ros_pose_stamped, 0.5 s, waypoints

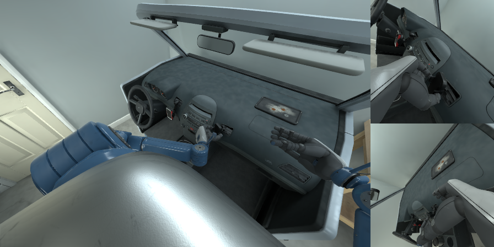R 605 -13 1220, -8 99 -11, 92 2 -39, 136, tips 21 -15 175, 30 148 177, 6 149 178, -18 150 173, -40 147 146. L 628 251 1000, 85 -29 -43, -28 -96 11, 32, tips 22 -35 176, 21 -114 179, 9 -62 92, -14 -59 82, -30 -58 74. Camera 115 55 1635, 50 46 -73, 68 -73 0
right_pose: {position: {x: 0.6047, y: -0.0132, z: 1.2203}, orientation: {x: -0.608, y: -0.434, z: -0.344, w: 0.569}}
right_gripper: {position: 0.1363}
right_thumb: {thumb_x: 0.0212, thumb_y: -0.0155, thumb_z: 0.1753}
right_index: {index_x: 0.0299, index_y: 0.1484, index_z: 0.1770}
right_middle: {middle_x: 0.0056, middle_y: 0.1491, middle_z: 0.1780}
right_ring: {ring_x: -0.0178, ring_y: 0.1497, ring_z: 0.1727}
right_little: {little_x: -0.0399, little_y: 0.1470, little_z: 0.1459}
left_pose: {position: {x: 0.6278, y: 0.2506, z: 0.9996}, orientation: {x: 0.841, y: -0.091, z: 0.520, w: 0.119}}
left_gripper: {position: 0.0318}
left_thumb: {thumb_x: 0.0219, thumb_y: -0.0348, thumb_z: 0.1756}
left_index: {index_x: 0.0209, index_y: -0.1136, index_z: 0.1786}
left_middle: {middle_x: 0.0088, middle_y: -0.0622, middle_z: 0.0919}
left_ring: {ring_x: -0.0137, ring_y: -0.0587, ring_z: 0.0816}
left_little: {little_x: -0.0305, little_y: -0.0584, little_z: 0.0739}

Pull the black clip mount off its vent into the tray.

right_pose: {position: {x: 0.6033, y: -0.0132, z: 1.2210}, orientation: {x: -0.607, y: -0.434, z: -0.345, w: 0.569}}
left_pose: {position: {x: 0.5940, y: 0.2504, z: 0.9994}, orientation: {x: 0.842, y: -0.087, z: 0.520, w: 0.116}}
left_gripper: {position: 0.0180}
left_thumb: {thumb_x: 0.0261, thumb_y: -0.0778, thumb_z: 0.1602}
left_index: {index_x: 0.0261, index_y: -0.0669, index_z: 0.1662}
left_middle: {middle_x: 0.0088, middle_y: -0.0636, middle_z: 0.0895}
left_ring: {ring_x: -0.0148, ring_y: -0.0609, ring_z: 0.0794}
left_little: {little_x: -0.0301, little_y: -0.0587, little_z: 0.0728}
